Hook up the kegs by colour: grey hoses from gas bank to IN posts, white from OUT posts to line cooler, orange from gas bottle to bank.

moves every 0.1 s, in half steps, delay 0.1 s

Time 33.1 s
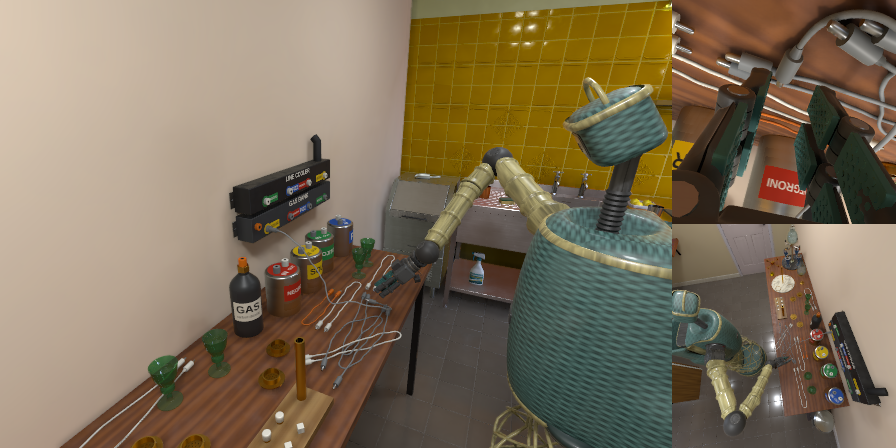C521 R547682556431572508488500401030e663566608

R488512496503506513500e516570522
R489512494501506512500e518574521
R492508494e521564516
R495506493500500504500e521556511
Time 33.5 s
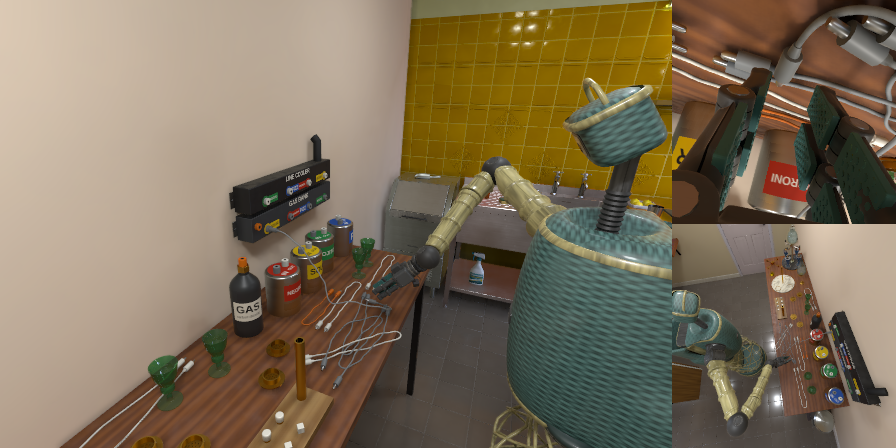C521 R545684555427567511485500401030e665578611

R496502495500500504500e522550509
R496502498500502504500e522548509
R498504504500502504500e526548507
R500504504503502504500e529552506
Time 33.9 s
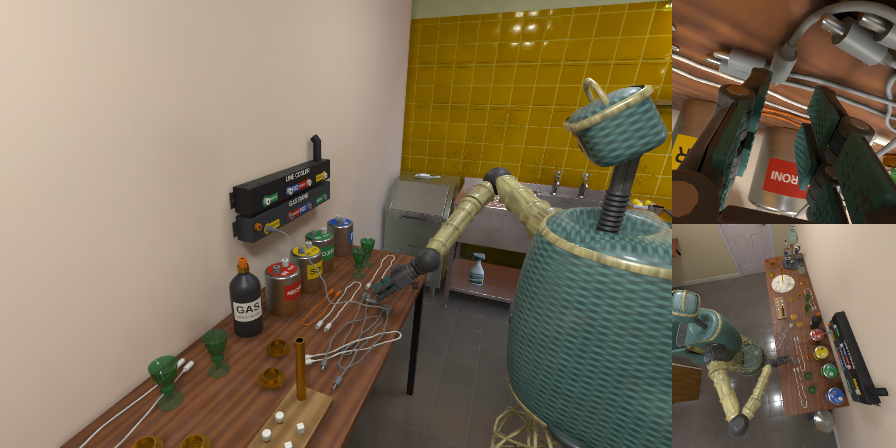C521 R544685554425565512484499401030e669589613

R496504495500500504500e521556504
R491504486e514564503
R491504486500500504500
R495506493500500504500
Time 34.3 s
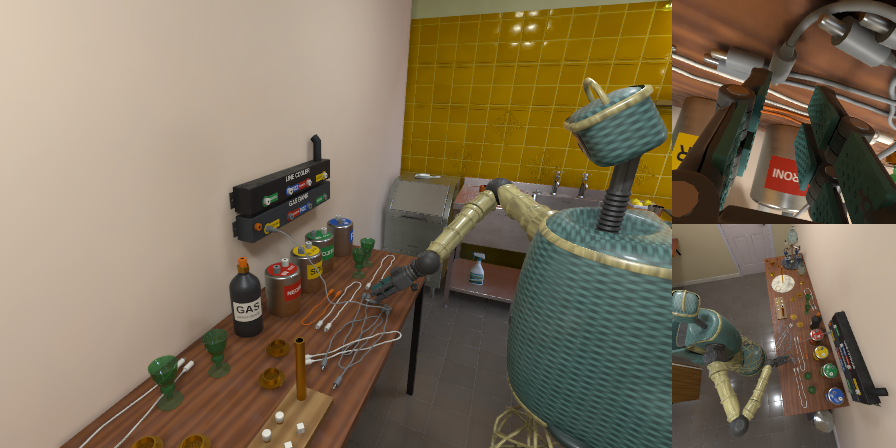C521 R543685554424563512484499401030e674601614

R496502500502502505500
R501502507e547592495
R506502514503504504500e551590493
R503504513e542576493
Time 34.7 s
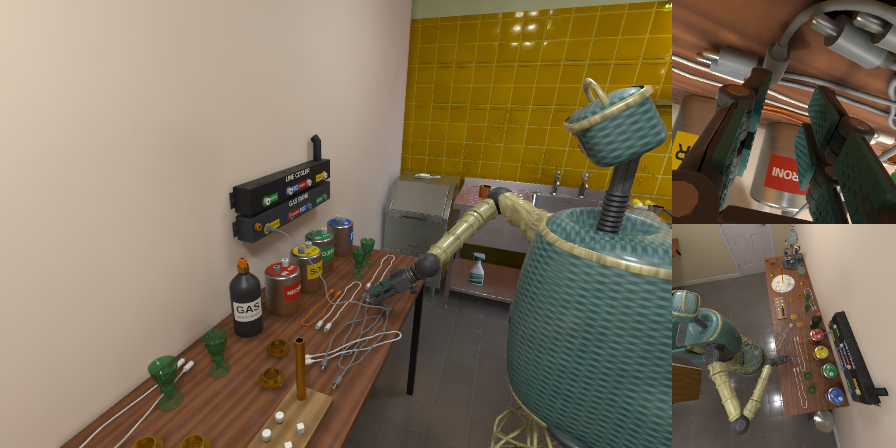C521 R542686553422561514482499402030e677611614

R499506506501502503500e530568491
R497506501500502504500e523564490
R497508501e519556490
R496506498501500503500e518550491
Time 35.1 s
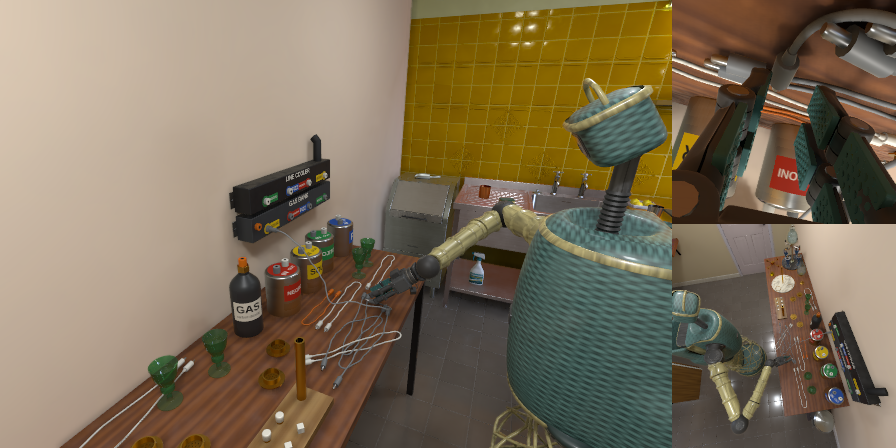C521 R542688555421560515481500402030e683625613

R495506497501500503500e513552489
R495506497501502503500e514556487
R497506501501502503500e516552486
R496512503e513552484
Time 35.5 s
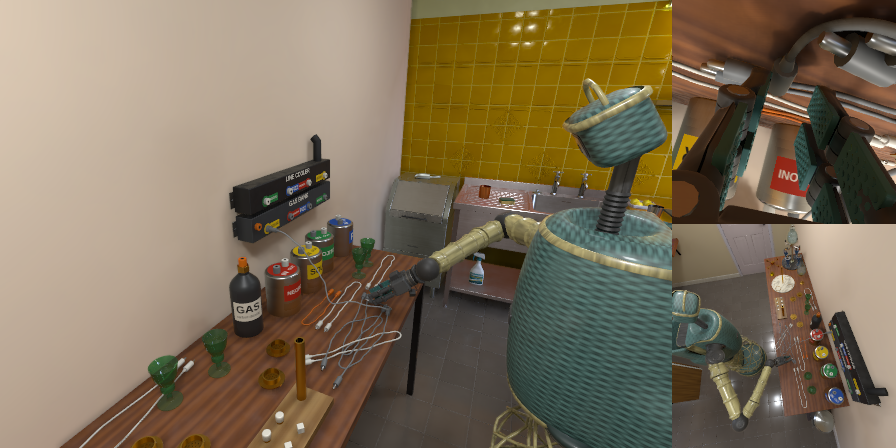C521 R541689555421559516480499402030e687637610

R495518502e513554484
R496514500e511540488
Re503514495
hold
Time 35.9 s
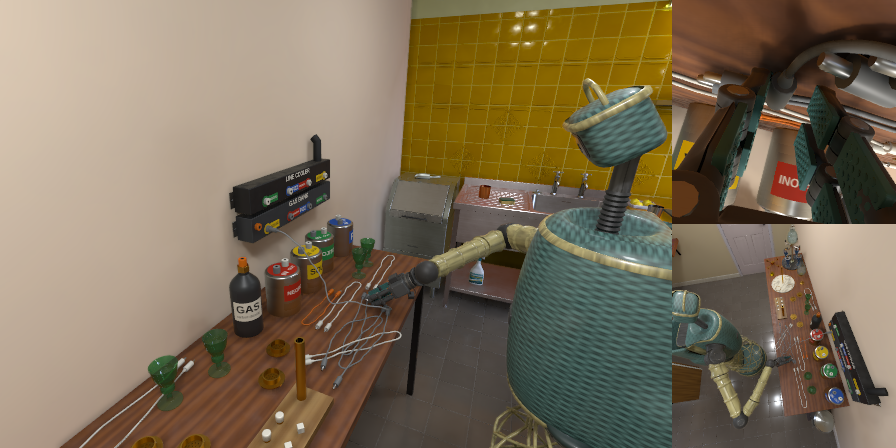C521 R540692555420558516480499402030e689647607

hold
R500500500500500500470
hold
R501500498
